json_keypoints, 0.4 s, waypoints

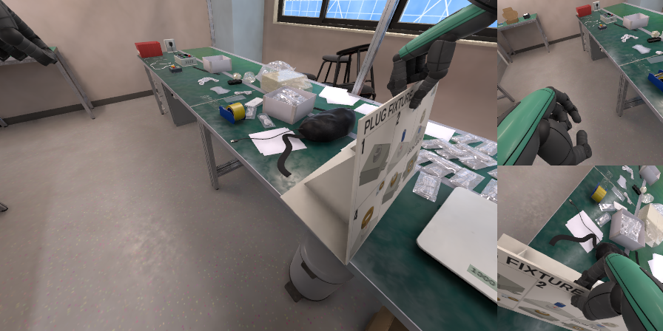R 529 -305 262, -24 -15 -96, 81 51 -28, 0, tips 14 40 124, 24 50 125, 7 52 125, -9 40 61, -21 40 54. L 546 337 321, 27 -33 -90, -77 -63 0, 4, tips 18 -33 107, 18 -61 108, 6 -44 74, -10 -40 66, -22 -39 60. Base. Head 0 29. Camera 197 0 400, 74 0 -68, 0 -100 0
{"right": {"points": [557.1, -287.2, 377.2, 520.7, -310.3, 264.8, 536.9, -300.0, 259.2], "thumb": [14.2, 39.6, 124.0], "index": [24.1, 49.6, 125.5], "middle": [6.6, 52.0, 124.5], "ring": [-9.4, 40.0, 60.7], "little": [-21.1, 40.0, 54.2]}, "left": {"points": [513.5, 376.7, 429.7, 536.2, 329.1, 321.2, 555.1, 344.5, 321.1], "thumb": [17.7, -33.0, 106.7], "index": [18.0, -61.1, 107.8], "middle": [6.4, -43.6, 73.8], "ring": [-10.0, -40.1, 66.0], "little": [-21.6, -39.2, 59.7]}, "base": [0.0, 0.0, 0.000], "head": [0.002, 0.500]}

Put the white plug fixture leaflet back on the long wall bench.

{"right": {"points": [557.4, -286.1, 440.6, 520.8, -309.6, 328.3, 537.0, -299.3, 322.6], "thumb": [21.9, 81.8, 97.2], "index": [16.6, 27.0, 113.2], "middle": [4.0, 32.8, 111.6], "ring": [-9.4, 40.0, 57.7], "little": [-21.1, 41.0, 52.2]}, "left": {"points": [513.4, 376.9, 429.6, 535.9, 329.1, 321.2, 555.1, 344.7, 321.1], "thumb": [17.8, -32.5, 106.7], "index": [18.1, -60.8, 107.7], "middle": [6.4, -43.7, 73.6], "ring": [-10.1, -40.1, 65.5], "little": [-21.4, -39.2, 59.8]}}
